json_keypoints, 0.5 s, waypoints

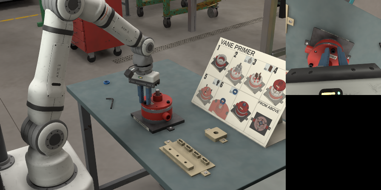R 477 122 951, 0 0 -100, -50 87 0, 21. Camera -119 -1048 1632, 40 80 -45, 88 -47 -4
{"arm": {"points": [476.8, 122.2, 1070.6, 486.8, 104.1, 950.6, 466.4, 139.5, 950.5]}}

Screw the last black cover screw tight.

{"arm": {"points": [476.7, 122.0, 1074.9, 485.9, 104.8, 954.9, 466.6, 138.3, 954.8]}}
